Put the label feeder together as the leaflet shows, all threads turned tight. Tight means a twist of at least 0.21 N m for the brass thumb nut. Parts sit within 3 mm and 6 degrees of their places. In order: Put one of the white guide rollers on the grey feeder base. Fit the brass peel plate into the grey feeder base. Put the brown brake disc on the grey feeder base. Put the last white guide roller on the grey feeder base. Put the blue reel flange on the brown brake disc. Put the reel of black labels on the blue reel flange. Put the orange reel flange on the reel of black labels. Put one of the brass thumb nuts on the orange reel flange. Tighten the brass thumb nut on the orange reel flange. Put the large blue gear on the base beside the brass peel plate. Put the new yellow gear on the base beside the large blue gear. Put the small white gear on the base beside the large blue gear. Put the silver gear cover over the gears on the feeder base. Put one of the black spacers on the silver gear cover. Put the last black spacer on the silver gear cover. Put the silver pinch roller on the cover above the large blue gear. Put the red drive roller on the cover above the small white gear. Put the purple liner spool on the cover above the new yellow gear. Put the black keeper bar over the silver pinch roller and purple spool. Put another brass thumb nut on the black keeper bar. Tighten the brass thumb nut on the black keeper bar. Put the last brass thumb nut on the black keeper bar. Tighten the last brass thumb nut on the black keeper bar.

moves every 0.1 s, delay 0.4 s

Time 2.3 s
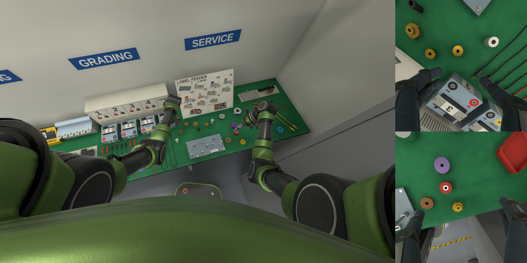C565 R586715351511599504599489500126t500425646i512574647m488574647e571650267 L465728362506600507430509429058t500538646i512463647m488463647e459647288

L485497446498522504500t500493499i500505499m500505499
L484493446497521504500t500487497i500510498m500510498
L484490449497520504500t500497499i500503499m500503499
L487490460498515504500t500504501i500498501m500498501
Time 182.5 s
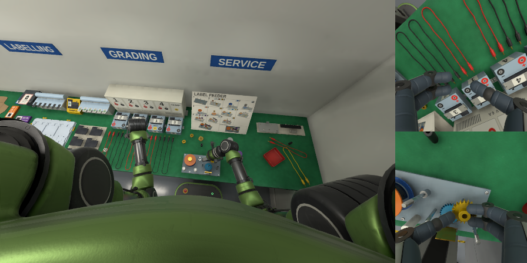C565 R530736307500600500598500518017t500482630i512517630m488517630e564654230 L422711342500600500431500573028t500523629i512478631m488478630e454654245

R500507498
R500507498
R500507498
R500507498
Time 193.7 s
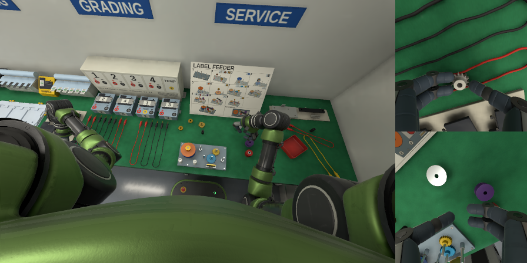C565 R567675326500600500579500439019t500481630i512517631m488517630e562655239 L340695330500600500446500416017t500517630i512483631m488484630e414639287

Lt500498499i500502499m500500499
L500499499t500497498i500503499m500501499
L501496499i500502499m500500499
L502480499501501501500
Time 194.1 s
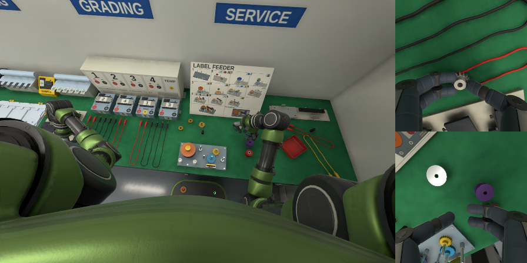C565 R567675326500600500579500439019t500481630i512517631m488517630e562655239 L340695330500600500446500416012t500515630i512485631m488487631e414639287

L505462500502502503500
L512446502502505504500
L521441504503508504500i500503499
L533444507502514503500m500502499
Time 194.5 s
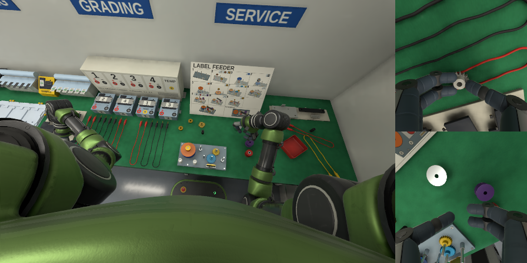C565 R567675326500600500579500439019t500481630i512517631m488517630e562655239 L341693330500600500446500416012t500515630i512485631m488487630e414639287

L544452509501519502500t500496498
L555464511500524501500
L562474512499527501500
L566485511499529501500
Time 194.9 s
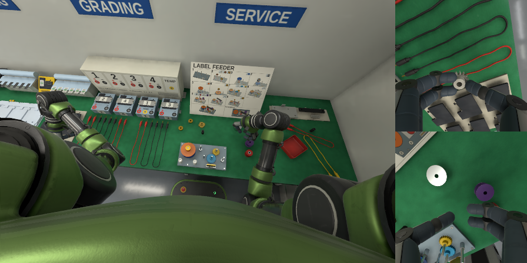C565 R567675326500600500579500439019t500481630i512517631m488517630e562655239 L346674332495600504439500421012t500515630i512485631m488487630e419642285

L567492509499530501500
L568497507499531500500
L569499506499531500500
L569499504499531499500
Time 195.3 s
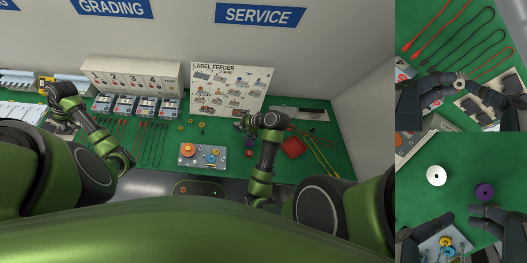C565 R567676326500600500579500439019t500481630i512517631m488517630e562655239 L366664336494600505417498444012t500515630i512485631m488487630e430647282

L569500502499531499500
L568499499499532500500
L569500497499532500500
L568499495499532500500
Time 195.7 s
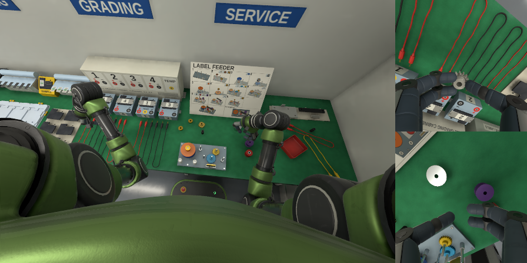C565 R566675326500600500579500439019t500481630i512517631m488517630e562655239 L393663339496600505402497483012t500515630i512485631m488487630e442652273

L568500494499532499500
L568500491499532499500
L568500489499532499500
L568500487499532499500
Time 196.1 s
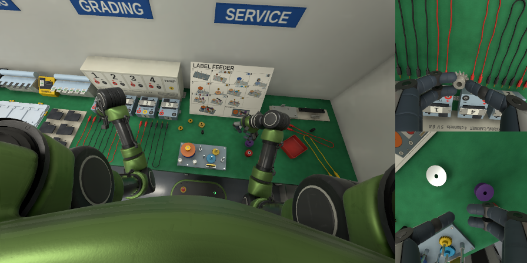C565 R566676326500600500579500439019t500481630i512517631m488517630e562655239 L414663338497600505401496517012t500515630i512485631m488487630e450654261

L567500485499532499500
L566500483499532499500
L566499481499532499500
L565500478499532499500
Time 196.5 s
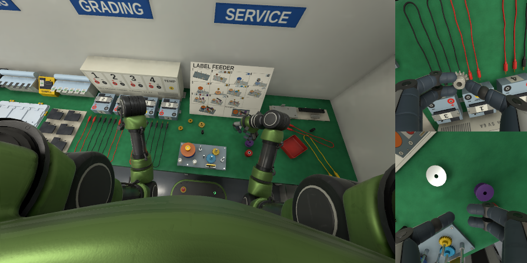C565 R566676326500600500579500439019t500481630i512517631m488517630e562655239 L438663335498600504415496553012t500515630i512485631m488487630e452655250

L565500477499532499500
L564500475499532499500
L564500473499531499500
L563500471499531499500
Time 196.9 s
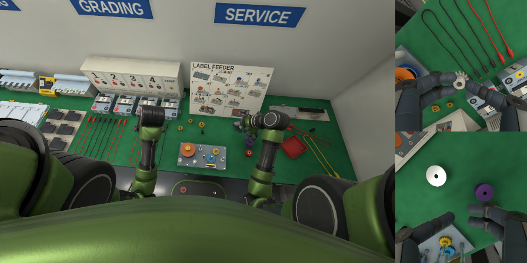C565 R566676326500600500579500439019t500481630i512517631m488517630e562655239 L461663328499600503442497581012t500515630i512485631m488487630e449654243

L562501469499531499500
L561504467498530499500
L560508466498530500500
L557516466499528500500
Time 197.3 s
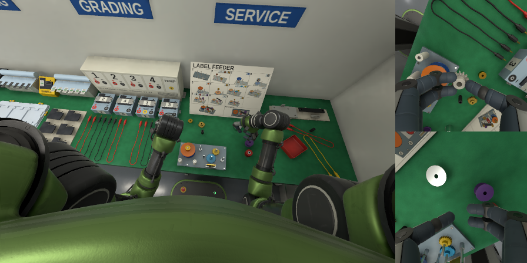C565 R566676326500600500579500439019t500481630i512517631m488517630e562655239 L486663318500600502481498598012t500515630i512485631m488487630e444654242

L552523467499526499500
L539531474499520499500
L526534482499513499500
L513526491499506499500
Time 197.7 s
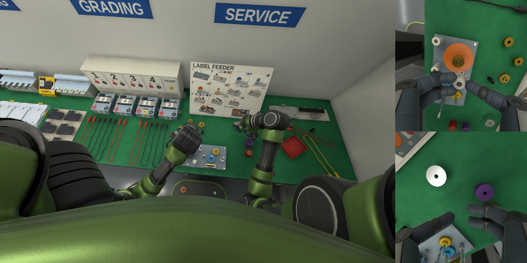C565 R566676326500600500579500439019t500481630i512517631m488517630e562655239 L504665307499600501513499599012t500515630i512485631m488487630e442654245

L505514496
hold
hold
L500500499500500500500
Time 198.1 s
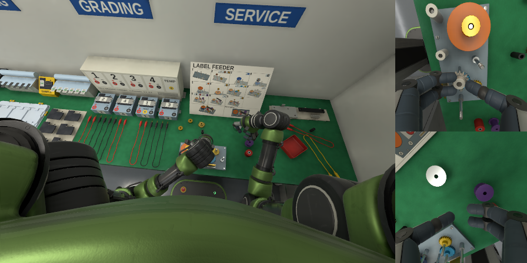C565 R566676326500600500579500439019t500481630i512517631m488517630e562655239 L515677300500600500532500595012t500515630i512485631m488487630e439654245

hold
L500502500
L500504500
L500506500
L500506500
L500506500
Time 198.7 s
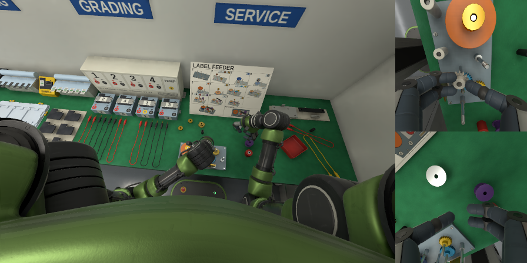C565 R566676326500600500579500439019t500481630i512517631m488517630e562655239 L515677300500600500532500595012t500515630i512485631m488487630e439653245

L499506499
L499506499
L499506499
L500507499
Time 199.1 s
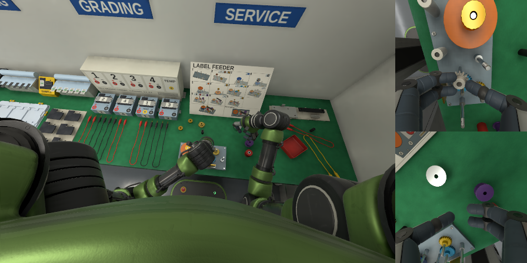C565 R566676326500600500579500439019t500481630i512517631m488517630e562655239 L515679300500600500532500595012t500515630i512485631m488487630e438653245

L500507499
L500507499
L500507499
L500507499
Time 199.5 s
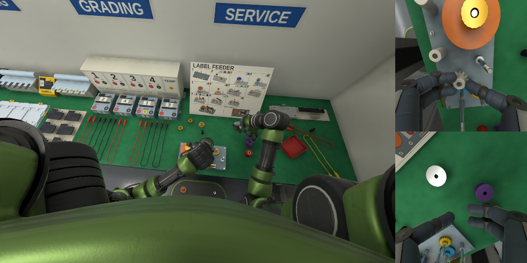C565 R566676326500600500579500439019t500481630i512517631m488517630e562655239 L515681300500600500532500595012t500515630i512485631m488487630e437653244

L500507499
L500506499
L500506499
L500506499
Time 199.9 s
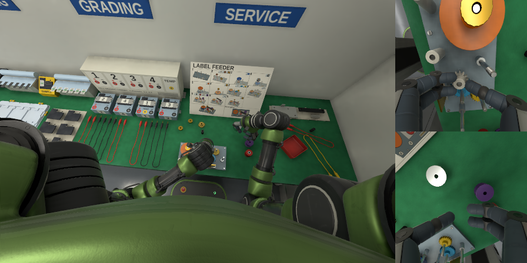C565 R566676326500600500579500439019t500481630i512517631m488517630e562655239 L515684300500600500532500595012t500515630i512485631m488487630e437653244

L500507499
L500507499
L500507499
L500507499
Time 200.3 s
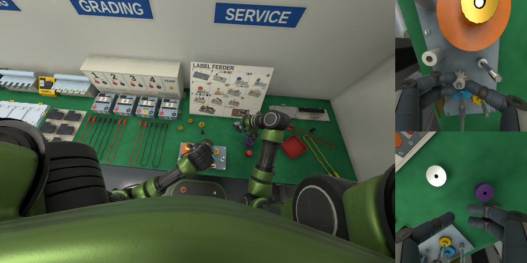C565 R566676326500600500579500439019t500481630i512517631m488517630e562655239 L515687300500600500532500595012t500515630i512485631m488487630e436653244

L500506499
L500506499
L500507499
L500506499
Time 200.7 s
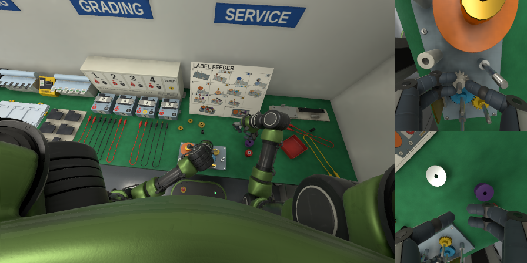C565 R566676326500600500579500439019t500481630i512517631m488517630e562655239 L515689300500600500532500595012t500515630i512485631m488487630e436653243

hold
L500500499
hold
Lt500497499m500503498
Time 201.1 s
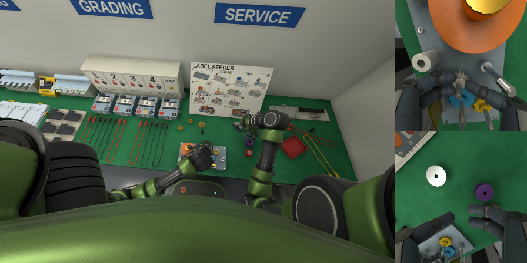C565 R566676326500600500579500439019t500481630i512517631m488517630e562655239 L515692300500600500532500595012t500515630i512485631m488487630e435653243

hold
hold
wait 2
Rt500497504i500503504m500503504
Rt500482513i500517513m500517513
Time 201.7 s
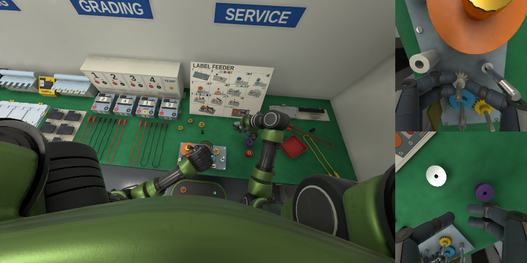C565 R566676326500600500579500439019t500481630i512517631m488517630e562655239 L515692300500600500532500595012t500515630i512485631m488487630e435653243

Rt500461518i500538518m500538518
Rt500454512i500550511m500549512
Rt500462503i500537504m500537504
Rm500519499
Rt500489498i500510498m500510498
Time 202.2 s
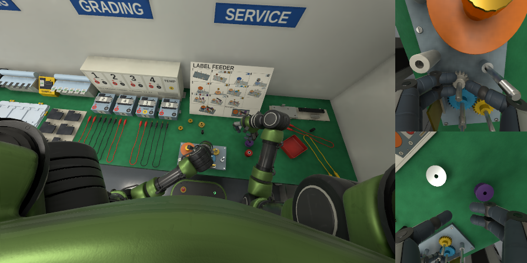C565 R566676326500600500579500439051t500465643i512533644m488533643e562655239 L515692300500600500532500595012t500515630i512485631m488487630e435653243

hold
Rt500499500i500501499m500501499
R502496501t500511500i500490500m500490500 L500499499t500499499i500501499m500501499
R505491503t500512500i500489500m500489500 Lt500501500i500499500m500499500
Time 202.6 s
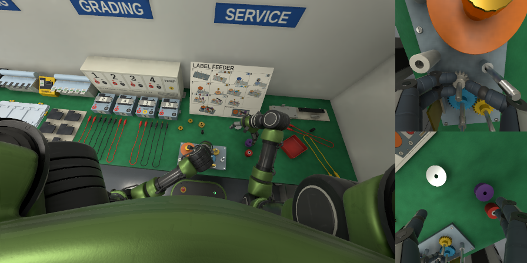C565 R566676326500600500579500439126t500426646i512572647m488572647e562655239 L515692300500600500532500595012t500515630i512485631m488487630e435653243

R510489507500501500500t500511499i500489499m500489499 L500498499t500502500i500498500m500498500
R515489510t500510499i500490499m500490499 L500496499t500503500i500497500m500497500
R519492513t500511500i500489500m500489500 L500483499
R522493515500501500500t500512500i500488500m500488500 L500467499t500502500i500499500m500498500
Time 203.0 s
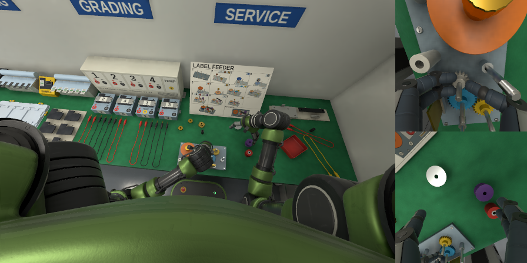C565 R567674327500600500579500439114t500434646i512565647m488564647e562655240 L515692300500600500532500595012t500515630i512485630m488487630e435653243

R523495516500502500500t500512500i500488500m500488500 L499451500
R524496517t500512500i500488500m500488500 L498442501i500501500m500499501
R524496517500502499500t500512500i500488500m500488500 L485450509500495500500
R523497517t500512500i500488500m500488500 L468466521500489501500
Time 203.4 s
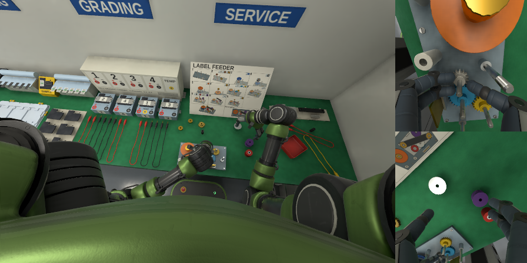C565 R573671331500600500579500438089t500446646i512552647m488552647e564654247 L515687300500600500532500595018t500518630i512482631m488484630e436653244

R523498516501502500500t500512500i500488500m500488500 L452483529499484501500
R522498516t500512500i500488500m500488500 L443491531500482501500
R523498517501502500500t500512500i500488500m500488500 L439498527500481500500
R523498517t500512500i500488500m500488500 L437503522500480501500
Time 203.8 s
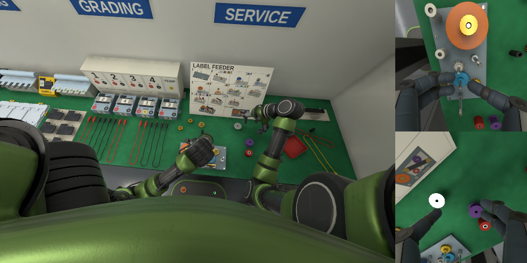C565 R582670338500600500577500436057t500462646i512536647m488536647e567653255 L508669305500600500525500597018t500518630i512483630m488483631e441654245

R524499517500502499500t500512500i500488500m500488500 L436508516500479501500
R524499516t500503499i500497499m500497499 L436513511501479501500
R524500516500502499500t500501500i500499500m500499500 L439517506501480501500
R523499516t500502500i500499500m500499500 L445519502501482501500
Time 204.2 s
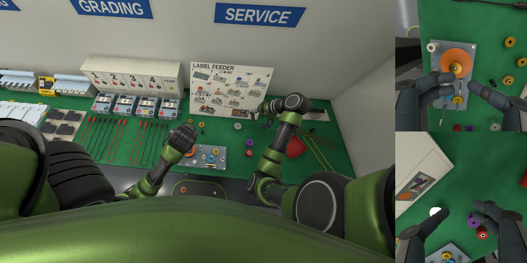C565 R590670343499600500576501435032t500475646i512524647m488524647e571652261 L491668314501600499505501600018t500518630i512483630m488483631e440653238

R523499517500502500500t500506499i500495499m500495499 L461515499500487501500
R523499517t500501500i500499500m500499500 L479509499
R524499517500502500500t500501500i500499500m500499500 L492504499
R523499517t500503499i500497499m500497499
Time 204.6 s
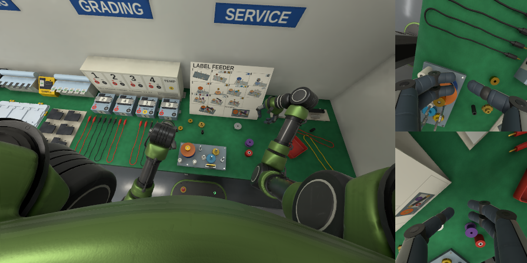C565 R598670349500600500575500434023t500480645i512520647m488520647e576650267 L470673317501600499481501598018t500518630i512483630m488483631e441651227

R524499517t500499500i500501500m500501500 L499500499501500500500
R523499516501501499500t500502500i500498500m500498500
R523499516501502500500t500504499i500497500m500497500
R523499516
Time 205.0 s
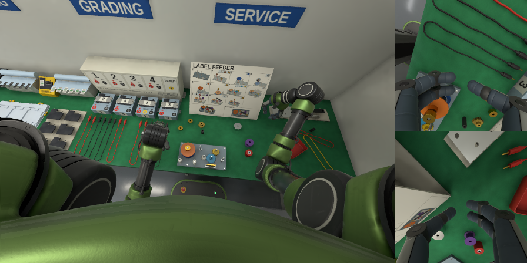C565 R608670356500600500573500432015t500484645i512516646m488516646e581646274 L464675317500600499475501597018t500518630i512483630m488483631e442650224

R523499517500502500500t500499501i500500501m500500501
R523499517i500501501
R523499517500502499500
R523499516m500501500
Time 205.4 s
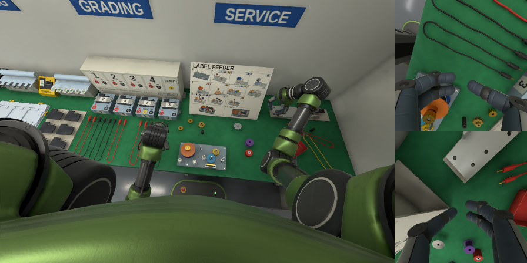C565 R615670361499600500572501431011t500486644i512514646m488514646e586643280 L464675317500600500475500597018t500518630i512483630m488483631e442650224

R523500516
R523501516501502500500
R523502517
R523502517
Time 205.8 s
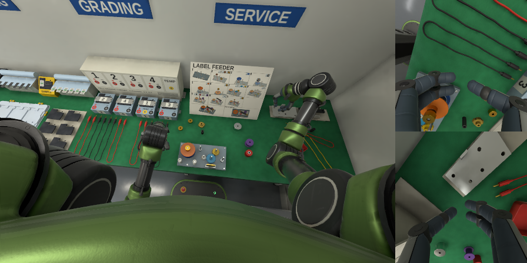C565 R623670368500600500571500429014t500484646i512515647m488515647e591638285 L464675317500600500475500597018t500518630i512483630m488483631e442650223

R523503517500502499500
R523505516
R522508515
R520510514501501500500
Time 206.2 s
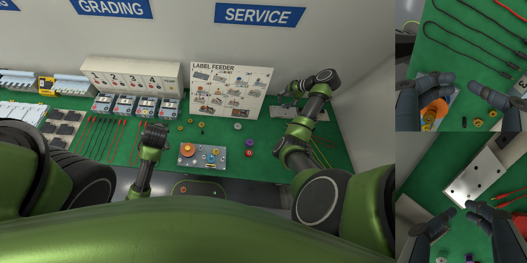C565 R633671374499600500570500428015t500484646i512515647m488516647e596632291 L464675317500600500475500597018t500518630i512483630m488483631e442650223

R517512512501501500500
R513514510
R509514506500501499500
R505513503
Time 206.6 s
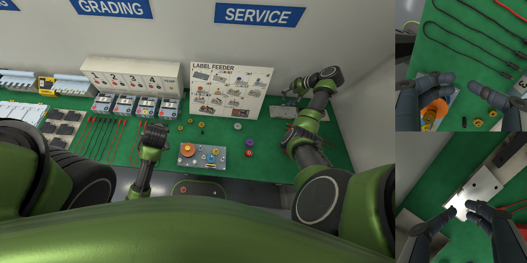C565 R640674379500600500568500427015t500484646i512515647m488516647e602624296 L464675317500600500475500597018t500518630i512483630m488483631e442650223

R501509501
R500504500
hold
hold
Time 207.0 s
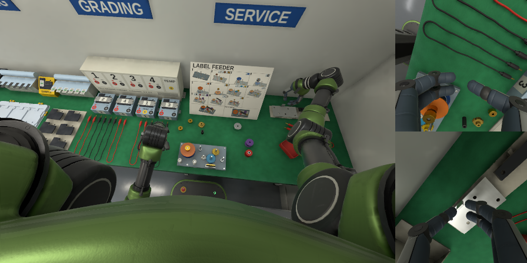C565 R644679382500600500567500426015t500484646i512515647m488516647e605619299 L464675317500600500475500597018t500518630i512483630m488483631e442650223

R499499499
hold
hold
R498498499 L498500500
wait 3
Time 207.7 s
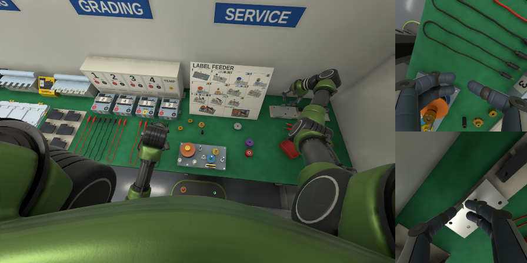C565 R644681382500600500567500426015t500484646i512515647m488516647e605619300 L464675317500600500475500597018t500518630i512483630m488483631e442650223

R496501499
R494504499501501500500
R494509498
R497514498
R498515498
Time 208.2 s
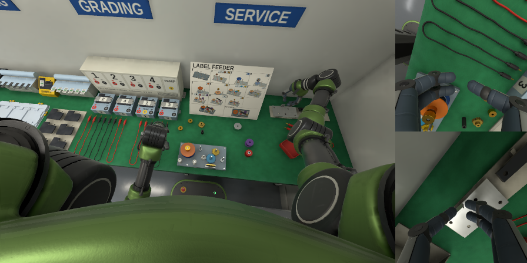C565 R644681382500600500567500426015t500484646i512515647m488516647e605619300 L464675317500600500475500597018t500518630i512483630m488483631e442650223

R499513499
hold
hold
hold
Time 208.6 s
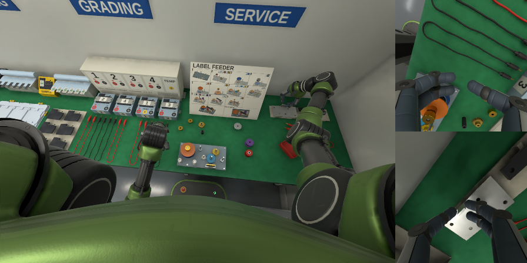C565 R643686382500600500567500425015t500484646i512515647m488516647e604620299 L464675317500600500475500597018t500518630i512483630m488483631e442650223

R499499499
hold
Rt500505500i500495500m500496500
Rm500495500
Rt500506500i500494500m500495500
Rt500506500i500494500m500495500
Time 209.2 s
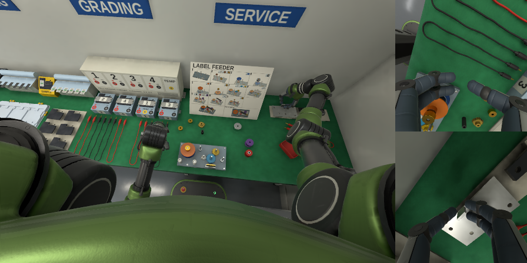C565 R643687382500600500567500426015t500484646i512515647m488516647e604620299 L464675317500600500475500597018t500518630i512483630m488483631e442650223

Rt500506500i500494500m500495500
Rt500505500i500495500m500495500
R499496499t500501499i500499499m500499499
R498481498t500509495i500494496m500493496
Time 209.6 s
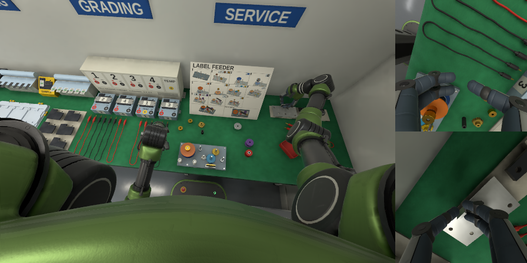C565 R643687382500600500567500426003t500490646i512509647m488511647e604620299 L464675317500600500475500597018t500518630i512483630m488483631e442650223

R497464497t500517490i500488493m500486493
R491449490501500499500t500521487i500484492m500482491
R484443482t500518489i500486493m500481491
R473449471500500499500t500517491
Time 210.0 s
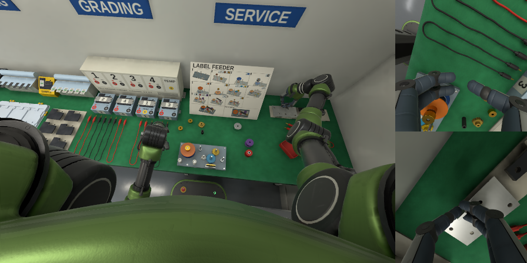C565 R642686382500600500567500425000t500493645i512505646m488509647e604620299 L464675317500600500475500597018t500518630i512483630m488483631e442650223

R464458463499500499500t500516491m500481490
R457472457498500499500
R453482455
R450491454498500499500
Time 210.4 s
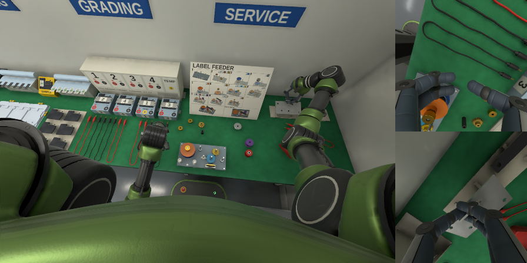C565 R638668377501600502567500425000t500497643i512501644m488508646e600628294 L464675317500600500475500597018t500518630i512483630m488483631e442650223

R448496455
R447499456497499499500
R446500457
R445500459497500500500
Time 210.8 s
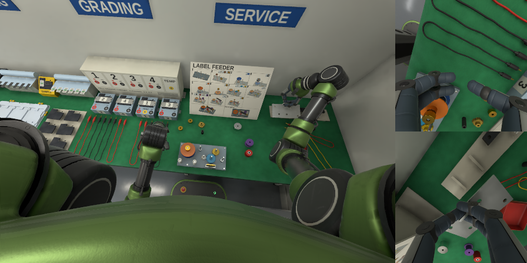C565 R623660363503600501567499425000t500497643i512501644m488508646e590639283 L464675317500600500475500597018t500518630i512483630m488483631e442650223

R444500461497500501500
R443500463497500501500
R442500464497500501500
R441500466496500501500
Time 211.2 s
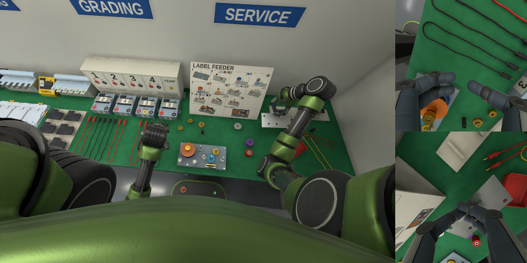C565 R602660346504600498567496426000t500497643i512501644m488508646e578648271 L464675317500600500475500597018t500518630i512483630m488483631e442650224

R441499467496500501500t500516492m500480490
R440499469496499501500
R439499471496500501500
R438500473496500501500
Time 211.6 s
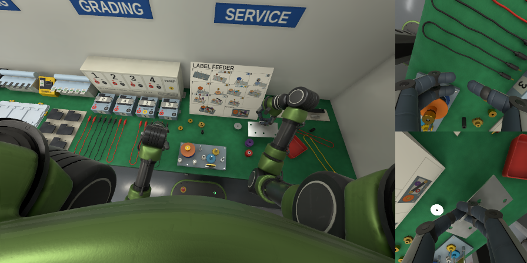C565 R584660336504600495567494426000t500497643i512501644m488508646e569652259 L464675317500600500475500597018t500518630i512483630m488483631e442650224

R438500474495500501500
R437500476494500501500
R437501478494499501500
R436503480493500501500
